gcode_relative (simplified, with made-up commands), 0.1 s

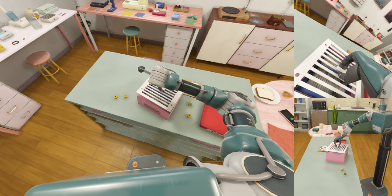R 506 -133 155, 1 1 -100, 78 -63 0, 10, tips 15 33 124, 24 58 125, 7 58 126, -10 42 56, -22 42 51. Base. Head -5 58. Camera 122 -9 667, 53 -4 -85, -9 -100 0

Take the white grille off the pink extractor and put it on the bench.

G91 G1 X0.0 Y-0.5 Z2.6 A0.0 B0.0 C0.0 S0.0
